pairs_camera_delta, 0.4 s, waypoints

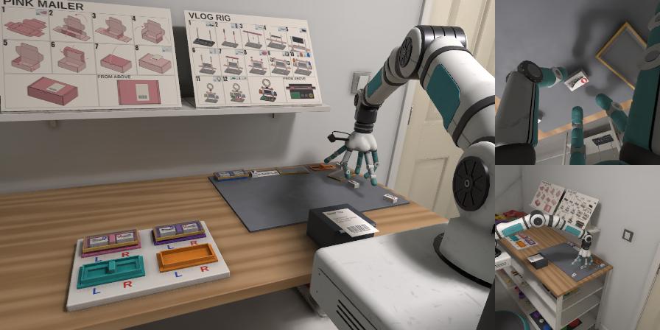R 375 29 1137, -5 94 33, 89 -11 45, 55, tips 0 -35 147, 113 -37 129, 21 29 147, -21 28 147, -113 -37 129. Base. Camera 453, 4 -94 -34

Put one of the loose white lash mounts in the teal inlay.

position x=+1 y=+2 z=+2 rotation rx=+0.4 ry=+0.0 rz=-0.1 grip=-1 thumb thumb_x=+0 thumb_y=+0 thumb_z=+0 index index_x=-1 index_y=+1 index_z=+0 middle middle_x=+0 middle_y=+0 middle_z=+0 ring ring_x=+0 ring_y=+0 ring_z=+0 little little_x=+0 little_y=+0 little_z=+0 | base forward=+0 left=+0 turn_left=+0.0
